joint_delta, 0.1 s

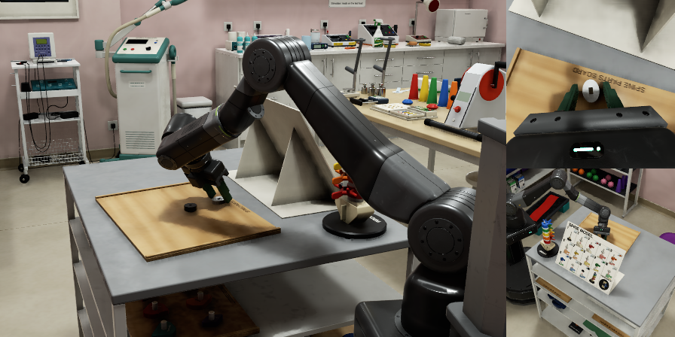R joints -46 63 57 -36 67 109, 643 362 27, 38 -39 -84, -72 -70 0, 47. Torso joints 460. Base. Camera -787 415 528, 95 -9 -29, -10 -100 0

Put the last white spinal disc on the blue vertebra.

R500502501499496502500
